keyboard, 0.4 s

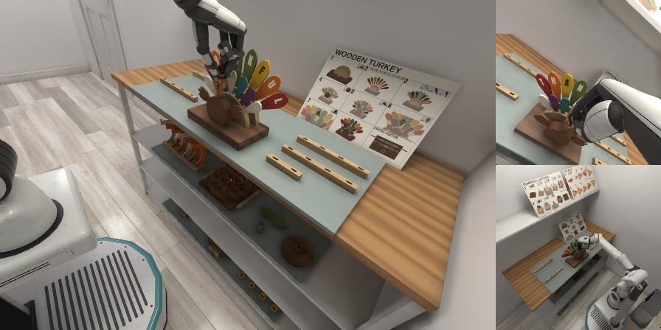R -60 216 654, 8 99 12, 67 -14 73, 12, tips 19 59 174, 31 96 181, 5 90 179, -14 57 94, -30 56 85. Base. Camera 1297, 8 65 76, 99 -12 0

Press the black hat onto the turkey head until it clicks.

> a1 f11 x12
